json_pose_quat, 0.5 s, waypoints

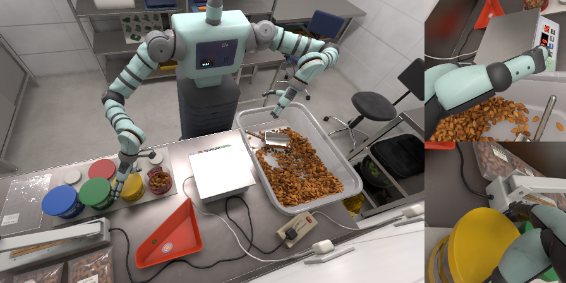R 467 -465 91, 0 0 -100, 70 -71 0, 81, tips 14 -23 98, 22 119 84, 4 117 96. L 386 169 266, -26 -2 -96, -71 68 18, 26, tips 85 -31 68, 19 -68 88, 4 -71 93. Base. Camera 836 -293 838, -52 23 -82, 30 95 7
{"right": {"position": [0.467, -0.465, 0.091], "rotation": [0.000, 0.925, 0.379, 0.000], "gripper": 0.081, "thumb": [0.014, -0.023, 0.098], "index": [0.022, 0.119, 0.084], "middle": [0.004, 0.117, 0.096]}, "left": {"position": [0.386, 0.169, 0.266], "rotation": [0.127, 0.396, -0.908, -0.043], "gripper": 0.026, "thumb": [0.085, -0.031, 0.068], "index": [0.019, -0.068, 0.088], "middle": [0.004, -0.071, 0.093]}, "base": [0.000, 0.000, 0.000]}

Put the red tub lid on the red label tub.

{"right": {"position": [0.416, -0.513, 0.127], "thumb": [0.014, -0.024, 0.098], "middle": [0.003, 0.118, 0.095]}, "left": {"index": [0.019, -0.068, 0.089], "middle": [0.005, -0.071, 0.094]}}
